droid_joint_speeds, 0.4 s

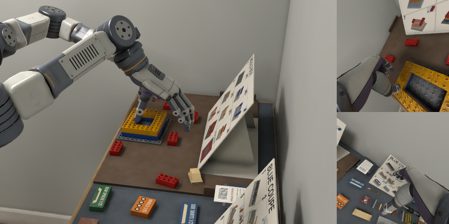R joints 106 26 -86 90 -109 85 -116, 621 -65 1223, 0 0 -100, 100 0 0, 96, tips 15 -12 123, 21 106 124, 4 106 125, -13 107 122, -28 104 102. L joints 24 85 -40 105 43 -74 83, 456 568 955, -8 5 -100, -56 -83 1, 27, tips 15 -18 124, 15 -76 125, 6 -43 74, -10 -41 65, -22 -39 58. Torso joints 764. Base. Camera 788 -1029 1742, -14 88 -45, 99 17 2

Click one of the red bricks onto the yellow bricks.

[0.00, 0.00, 0.00, 0.00, 0.00, 0.00, 0.00, 0.00, 0.000, 0.000, 0.000, 0.000, 0.000, 0.000, 0.000, 0.000, 0.000, 0.000, 0.000, 0.000, 0.000, 0.000, 0.000, -0.14, 0.26, -0.09, -0.44, 0.37, 0.96, -0.96, 0.72, 0.000, 0.000, 0.000, 0.000, 0.000, 0.000, 0.000, 0.000, 0.000, 0.000, 0.003, 0.002, 0.002, 0.000, 0.002, 0.000, 0.000, 0.000, 0.000]
